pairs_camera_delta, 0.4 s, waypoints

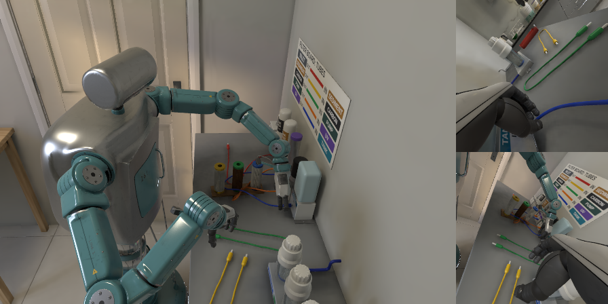R -20 240 942, -3 82 58, 55 -46 69, 58, tips 15 10 124, 21 83 125, 4 83 125. L 205 205 1249, 10 80 59, -6 -58 81, 8, tips 15 -35 124, 21 -57 125, 4 -59 126. Base. Camera 928, 3 -81 -58

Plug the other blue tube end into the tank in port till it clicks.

R: position x=+0 y=+0 z=+0 grip=+1 thumb thumb_x=+0 thumb_y=+0 thumb_z=+0 index index_x=+0 index_y=+0 index_z=+0 middle middle_x=+0 middle_y=+0 middle_z=+0 | L: position x=+0 y=+0 z=+0 grip=-8 thumb thumb_x=+0 thumb_y=-7 thumb_z=+0 index index_x=+0 index_y=+7 index_z=+0 middle middle_x=+0 middle_y=-1 middle_z=+0 | base forward=+0 left=+0 turn_left=+0.0
